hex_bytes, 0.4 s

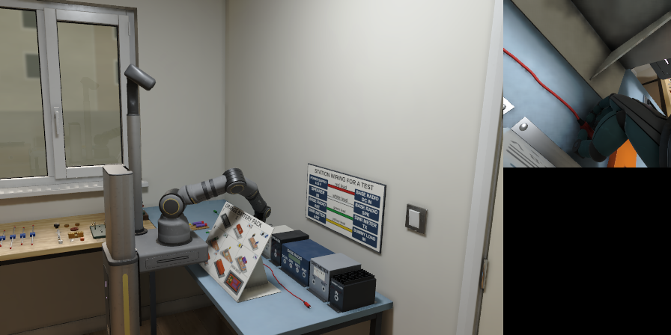R 15 757 1857, 23 96 17, -89 28 -37, 7, tips 14 25 90, 15 53 91, 5 36 62. Base. Camera 760, 0 18 98, 100 -2 0

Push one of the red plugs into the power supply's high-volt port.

7FD80380A800800800FDC8018248018067C87FA800800800800800800
